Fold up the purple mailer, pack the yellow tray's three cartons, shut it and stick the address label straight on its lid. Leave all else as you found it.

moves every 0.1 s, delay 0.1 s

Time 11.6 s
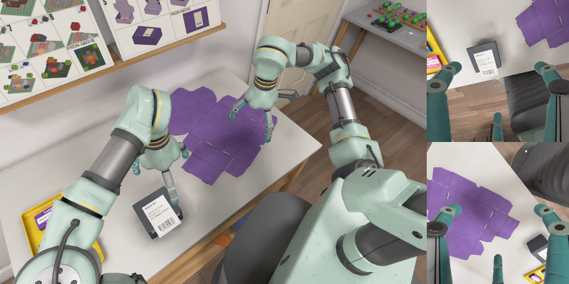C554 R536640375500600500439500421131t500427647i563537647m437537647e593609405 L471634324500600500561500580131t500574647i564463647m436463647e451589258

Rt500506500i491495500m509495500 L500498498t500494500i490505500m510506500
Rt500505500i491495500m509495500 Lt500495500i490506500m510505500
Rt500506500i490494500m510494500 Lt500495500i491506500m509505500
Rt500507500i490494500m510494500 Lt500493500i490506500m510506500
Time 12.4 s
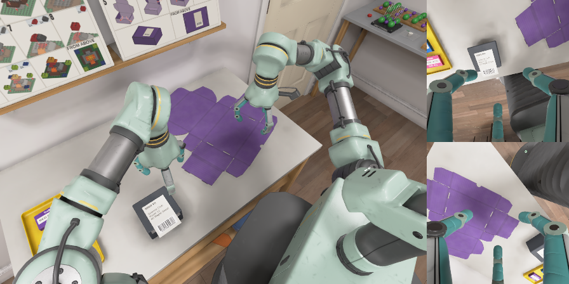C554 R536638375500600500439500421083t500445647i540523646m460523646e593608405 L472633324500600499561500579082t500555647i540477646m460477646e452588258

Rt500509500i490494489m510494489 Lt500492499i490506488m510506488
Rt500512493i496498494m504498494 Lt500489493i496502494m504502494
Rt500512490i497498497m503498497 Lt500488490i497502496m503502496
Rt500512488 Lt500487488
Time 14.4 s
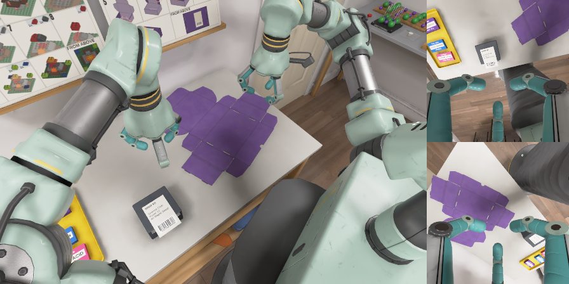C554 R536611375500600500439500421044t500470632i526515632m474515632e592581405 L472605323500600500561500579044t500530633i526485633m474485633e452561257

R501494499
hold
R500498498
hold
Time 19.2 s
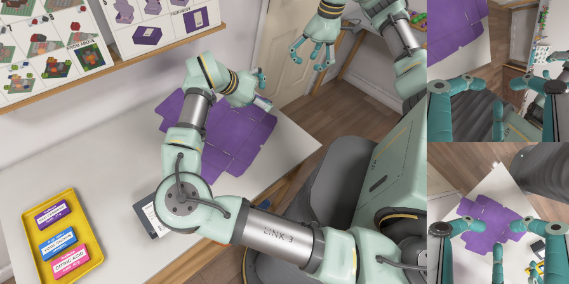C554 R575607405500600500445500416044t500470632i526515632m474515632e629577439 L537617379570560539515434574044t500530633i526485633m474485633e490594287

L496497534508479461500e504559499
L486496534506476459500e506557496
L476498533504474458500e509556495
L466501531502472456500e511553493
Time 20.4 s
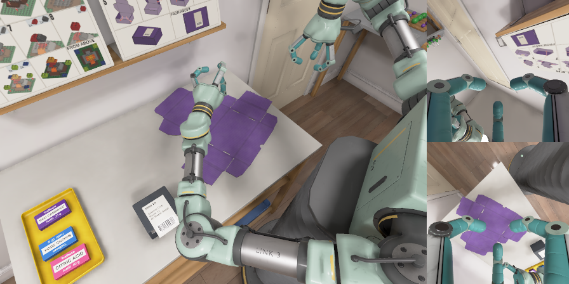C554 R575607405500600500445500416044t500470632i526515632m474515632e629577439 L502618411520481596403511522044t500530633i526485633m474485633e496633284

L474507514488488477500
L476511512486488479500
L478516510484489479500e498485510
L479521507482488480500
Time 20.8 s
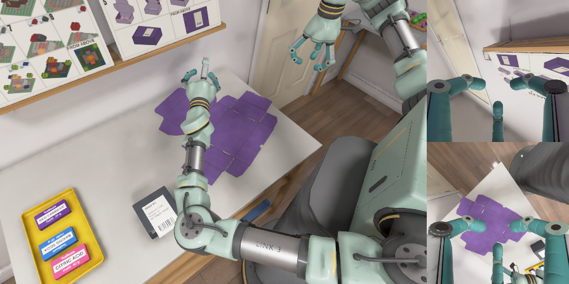C554 R575607405500600500445500416044t500470632i526515632m474515632e629577439 L492623417501495600408539503044t500530633i526485633m474485633e496629287

L481527504480489481500
L481532500478488483500e498485509
L481537495476488485500e499487509
L482541489475488486500e499488508
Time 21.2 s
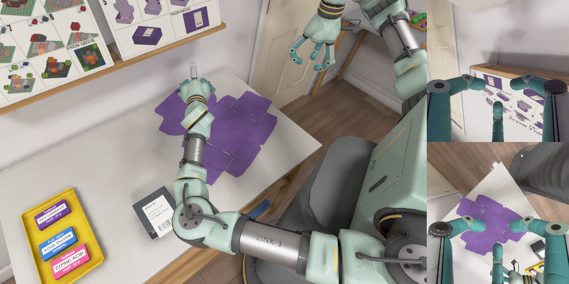C554 R575607405500600500445500416044t500470632i526515632m474515632e629577439 L486633418490517598418555482044t500530633i526485633m474485633e495625289

L483541484474490488500e499487508
L486540480474491489500e500489507
L489537477475492491500e501492507
L492533475476493492500e501492507
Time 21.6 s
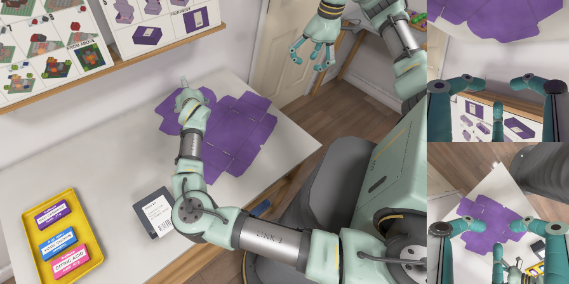C554 R575607405500600500445500416044t500470632i526515632m474515632e629577439 L479649412483548586431557455044t500530633i526485633m474485633e495622291

L494529474478495494500e501494507
L496526473479496494500e501495506
L498523474480497495500e502496506
L499519474482497495500
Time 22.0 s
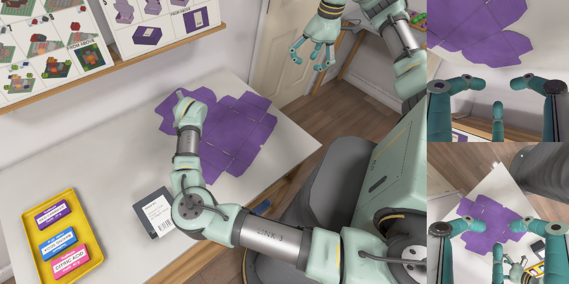C554 R575607405500600500445500416044t500470632i526515632m474515632e629577439 L477661403483571569439547437044t500530633i526485633m474485633e495620292

L500516476484498495500
L501512477486499496500
L501510479487500496500e502498505
L502508481489500497500e502501505
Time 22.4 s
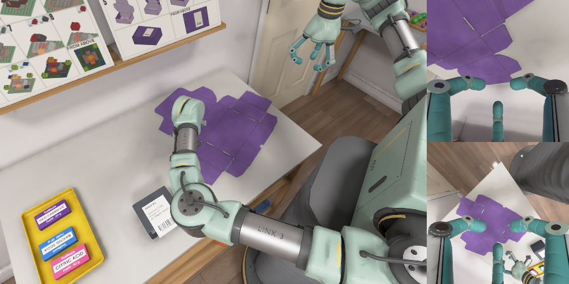C554 R575607405500600500445500416044t500470632i526515632m474515632e629577439 L477667395486583553443537427044t500530633i526485633m474485633e494617293

L502506484490500497500
L502504487492500498500
L501502489494500499500
L502502492496500499500
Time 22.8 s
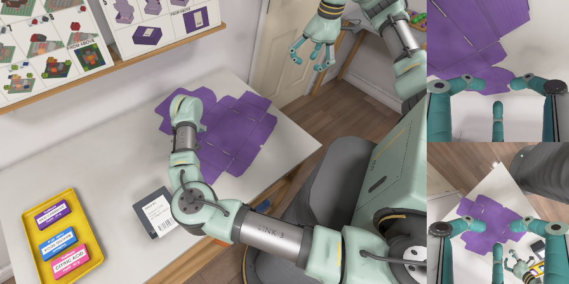C554 R575607405500600500445500416044t500470632i526515632m474515632e629577439 L478670389489590543444530423044t500530633i526485633m474485633e494617294

L501500494
hold
hold
hold
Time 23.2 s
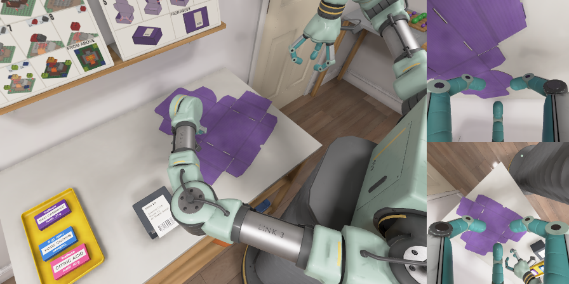C554 R575607405500600500445500416044t500470632i526515632m474515632e629577439 L478670388490591541444529422044t500530633i526485633m474485633e494616293

hold
R500499498500499500500
R499500498499498500500
R498502497498495500500
R497504497496493499500
R496506497495489499500
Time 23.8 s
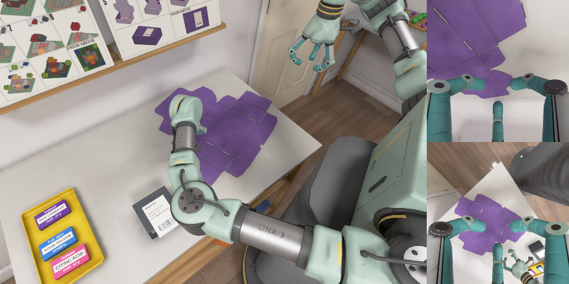C554 R574608404500600498448498414044t500470632i526515632m474515632e629577439 L478670388490591541444529422044t500530633i526485633m474485633e494616293

R494508496494487500500e498505501
R493510495492484500500e498505501
R492511494491482501500e498506501
R491513493489480501500e497510502
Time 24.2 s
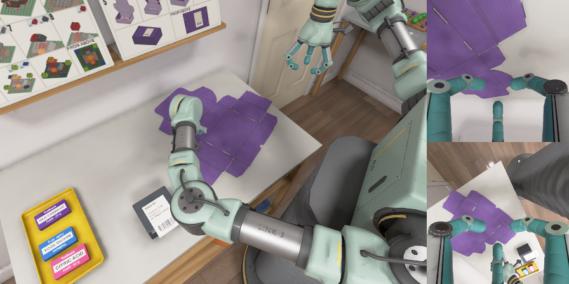C554 R572611403502599490463491407044t500470632i526515632m474515632e628579439 L478670388490591541444529422044t500530633i526485633m474485633e494616293

R489515492487479503500e498511502
R487516491485477505500e497512502
R485517491484476507500e497512502
R483518489482476509500e496514502
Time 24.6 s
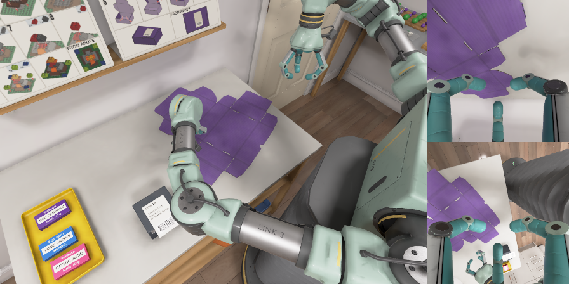C554 R568617400503597474490475404044t500470632i526515632m474515632e628583440 L478670388490591541444529422044t500530633i526485633m474485633e494616293

R481519489481476512500e497515502
R479519488479477515500e498517502
R477519489479479518500e499518502
R474520490479481521500e498519502
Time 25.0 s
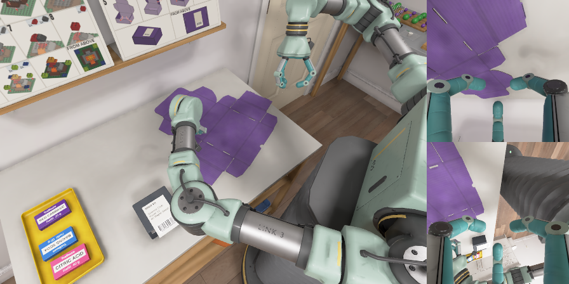C554 R561624396501588452523454414044t500470632i526515632m474515632e627588440 L478671388490591541444529422044t500530633i526485633m474485633e494616293

R472520492479484524500e497518501
R468520495480487527500e497519501
R466522500482492530500e500522501
R463522506485497532500e500521501 Le501498503
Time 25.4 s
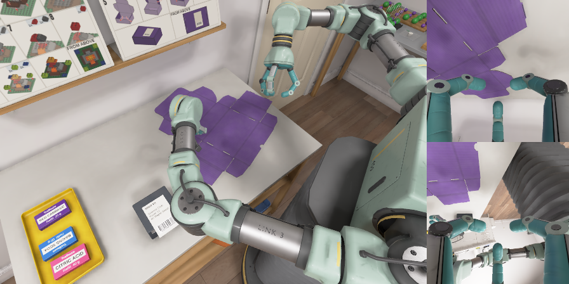C554 R550631393489571431553445435044t500470632i526515632m474515632e627594441 L478671388490591541444529422044t500530633i526485633m474485633e494617293

R462526514489502534500e501520501
R461532522493506534500e500522500
R460535532498511534500e502525499
R462539541503516532500e501524499 Le503504504
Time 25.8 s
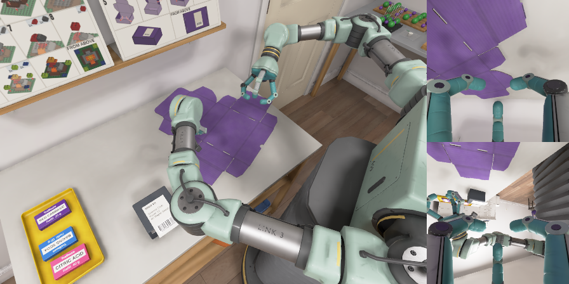C554 R535641399463551423571462441044t500470632i526515632m474515632e628601441 L478671388490591541444529422044t500530633i526485633m474485633e494616293

R464540549508521529500e501521499
R466536555511525524500e500519499
R464522558510529519500e499517498
R463503557505532514500e497511498
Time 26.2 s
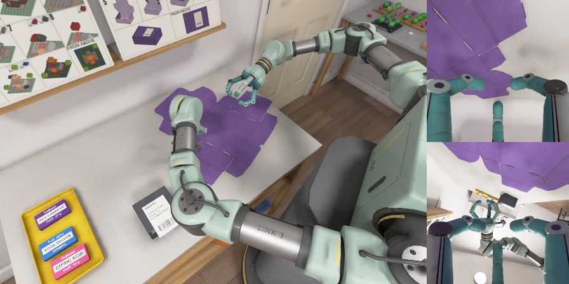C554 R521654417430539440562492422044t500470632i526515632m474515632e629608441 L478671388490591541444529422044t500530633i526485633m474485633e494618293

R461485553499534511500e493506498
R462471550492535508500e489500499
R465465547487535506500e488498499
R471465546484535504500e488497499
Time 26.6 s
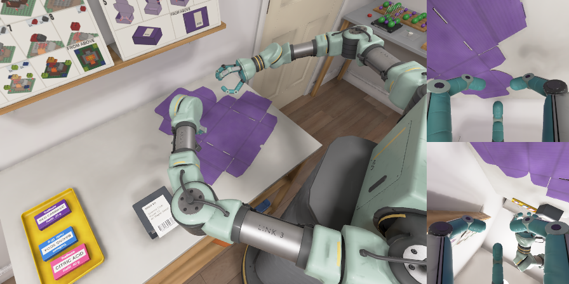C554 R507650438408528473527495404044t500470632i526515632m474515632e628611441 L478670388490591541444529422044t500530633i526485633m474485633e494617293

R478470544482534502500e488497499
R485477541481532500500e486496499
R491485537480530497500e488498498
R496491532480528495500
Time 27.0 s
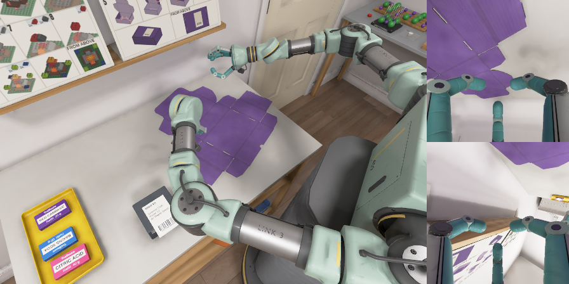C554 R499641455403525506488475404044t500470632i526515632m474515632e625609440 L478670388490591541444529422044t500530633i526485633m474485633e494617293

R501498526479527492500
R505506519478525489500e487497498
R508509512479522488500e487497498
R512513507481519487500e488497498
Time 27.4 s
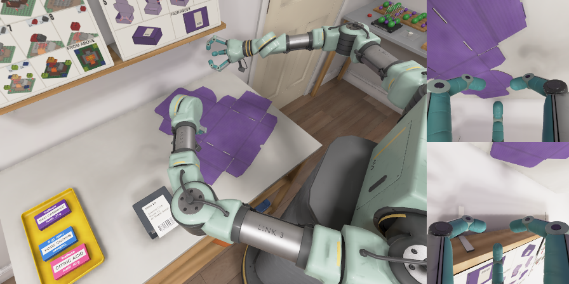C554 R500642465412538528456455422044t500470632i526515632m474515632e622607440 L478671388490591541444529422044t500530633i526485633m474485633e495617293

R515515505484516485500e488497498
R518518504487512482500e487498498
R521521504490507480500e490503497
R524522505493501479500e489506498
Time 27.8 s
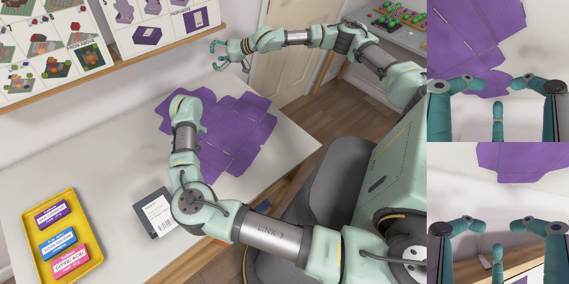C554 R505649468427560533434453442044t500470632i526515632m474515632e619607440 L478671388490591541444529422044t500530633i526485633m474485633e494617293

R526522507495496479500e493509497
R527524506496492480500e493512497
R525521504496489482500e492511497
R523519502496488485500e493510497
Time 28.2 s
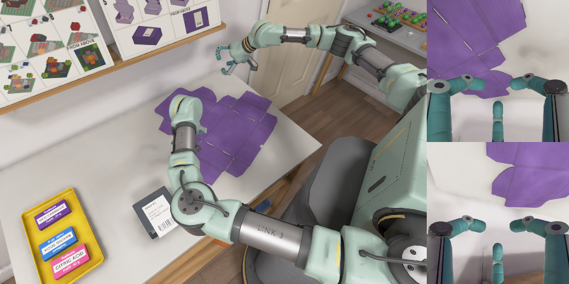C554 R515658471443578526427466441044t500470632i526515632m474515632e618609439 L478670388490591541444529422044t500530633i526485633m474485633e494617293

R521517500496487487500e493510497
R519514498496486490500e495510497
R517512496496486492500e495510497
R516511495495487493500
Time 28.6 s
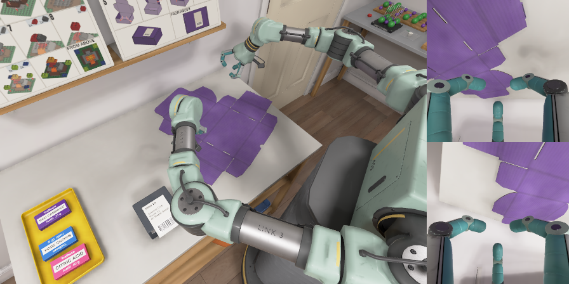C554 R522665471453587513433474430044t500470632i526515632m474515632e617612439 L478670388490591541444529422044t500530633i526485633m474485633e494617293

R514509494496488495500
R512507494496488496500
R511505494496489497500
R509503495496491498500
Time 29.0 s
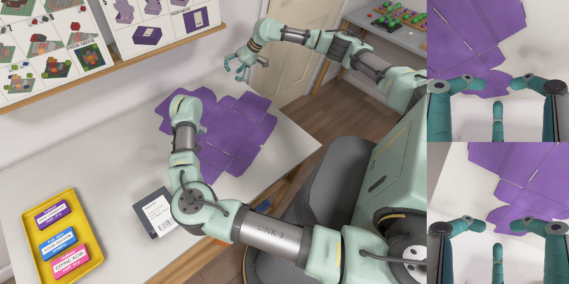C554 R528669469457590500444474421044t500470632i526515632m474515632e617615438 L478670388490591541444529422044t500530633i526485633m474485633e494617293

R508503495497493499500
R506502495498494499500
R505501496499495500500e495507498
R503500497499497500500
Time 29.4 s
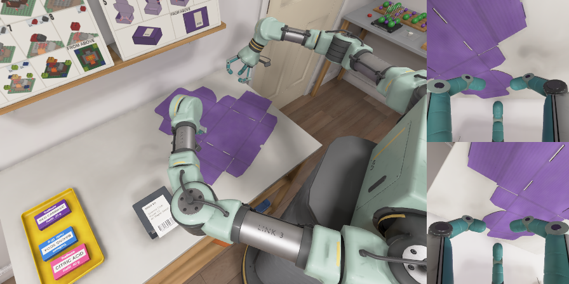C554 R530670468459591494450472418044t500470632i526515632m474515632e617615438 L478670388490591541444529422044t500530633i526485633m474485633e494617293

hold
R501498498
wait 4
R501497498
hold
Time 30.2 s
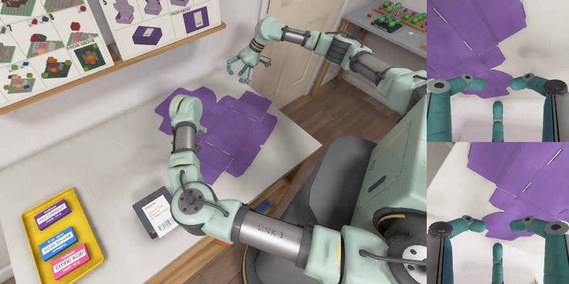C554 R530671468459591493451471418044t500470632i526515632m474515632e617617438 L478670388490591541444529422044t500530633i526485633m474485633e494617293

hold
hold
R501519499 L501520499
R502540500 L502541500500501500500
R503557499 L502557500
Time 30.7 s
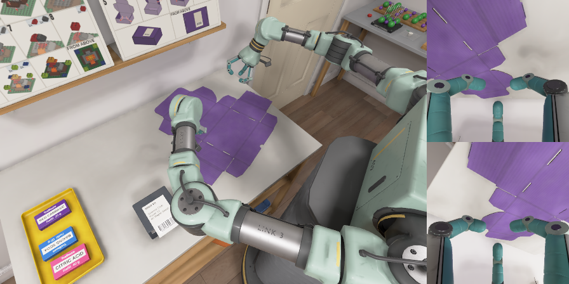C554 R530671468458591493451471418044t500470632i526515632m474515632e617617438 L478671388490591541444529422044t500530633i526485633m474485633e495618293

R502556499 L502555500
R502549498 L502549499500500500500
R502541498 L503541497
R502530497 L503530497
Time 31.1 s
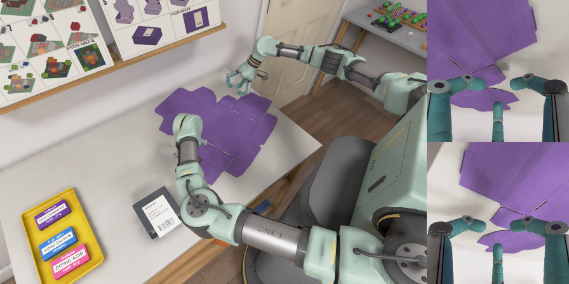C554 R531692468459591492451471418044t500470632i526515632m474515632e615627435 L478692388491591541443529423044t500530633i526485633m474485633e499630295

R502521497 L502521497
R501510498 L501511498
hold
R501503498500500499500t500499501
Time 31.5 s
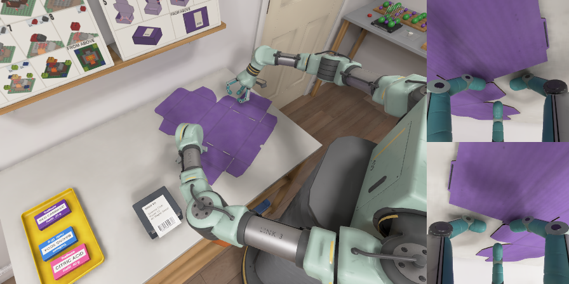C554 R531700468458591493451471417043t500471632i526515632m474515632e613632432 L479700388490591541443528423044t500530632i526485633m474485633e501634296

hold
Rt500498501 L501503499
R502502497 Lt500502501
R505500495t500497501 L505501496
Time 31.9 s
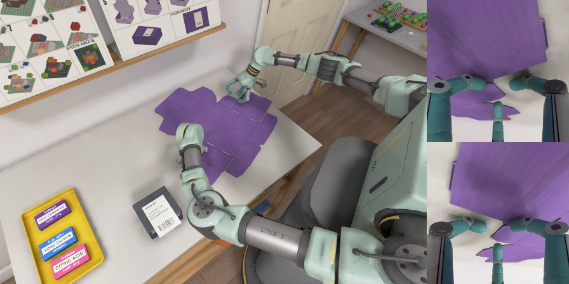C554 R531700468459591494451473417043t500471632i526515632m474515632e612632432 L479700388490591540443528423044t500529632i526485633m474485633e502634297

R509499493 L508499494
R511498492t500497501 L510499493t500502502
R511498492499501500500 L509499493501501499500
R510499492 L507499494
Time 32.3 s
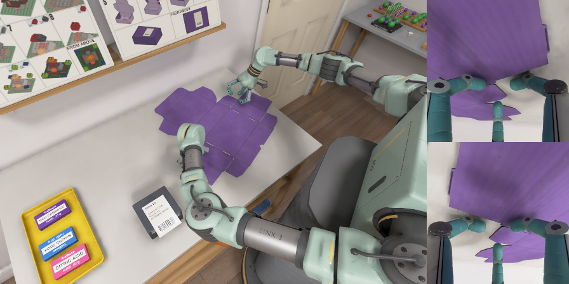C554 R533700467459591494451473417044t500470632i526515632m474515632e616632433 L480700387490591540443528423044t500530632i526485633m474485633e501634295

R511499492499502500500t500499501 L505500495500502499500
R512499491499503500500 L505500496500502499500
R515499490499504500500 L505500496500503499500
R517499488500505500500t500500501e522496504 L506500496501504499500e499499499
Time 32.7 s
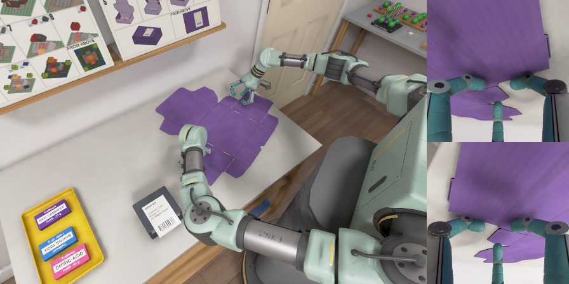C554 R536700464459591494450472418044t500469633i526515632m474515632e621631435 L482700386491591540441528424044t500530633i526485633m474485633e500635293

R520499486500505500500 L507500496500505499500t500501500
R522499484500506500500 L508500496500506500500
R524499483499506501500 L509500496500506500500
R525499482499506501500 L510500495501506500500
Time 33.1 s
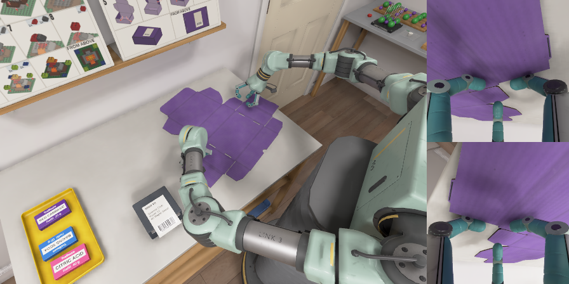C554 R543700461459591497445472421044t500470633i526515632m474515632e631630436 L484700385494591541437528427044t500531633i526485633m474485633e500634292

R526499482499506500500 L510500495501506499500
R526499481500506500500 L511500495500507499500
R526499480500507500500 L510500496500507499500
R526499480500507500500 L511500496500507499500
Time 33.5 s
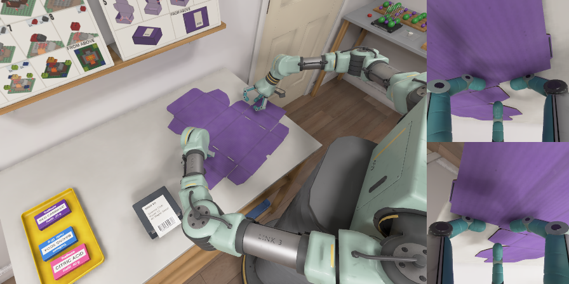C554 R551700455458591500439472426044t500470633i526515632m474515632e642628437 L487700384497591542432528433045t500531633i526485633m474485633e499635291

R526499480499507500500 L511500496500506499500
R525499481499506500500 L511500496500506499500
R524499481499506500500 L511500496500506500500t500500501
R522499482500506500500 L510500496501506500500
